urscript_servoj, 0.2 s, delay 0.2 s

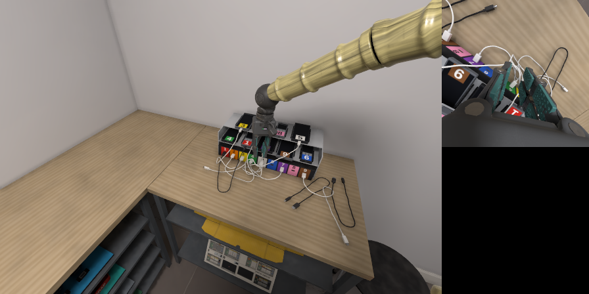R joints 133 21 30 98 -42 -57 37, 760 -150 150, -8 1 -100, -1 100 1, 26. Torso joints 586. Base. Head 1 38. Camera 136 1 648, 79 1 -61, 2 -100 0
servoj([2.3181, 0.3585, 0.5255, 1.7063, -0.7332, -0.9892, 0.6466])
rq_move(196)
set_torso([0.586])
set_base([0.000, 0.000, 0.0000])
set_head([0.0178, 0.6570])

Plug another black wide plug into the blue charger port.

servoj([2.3687, 0.5418, 0.5580, 1.8937, -0.9764, -1.0481, 0.0640])
set_base([0.000, 0.000, 0.0005])
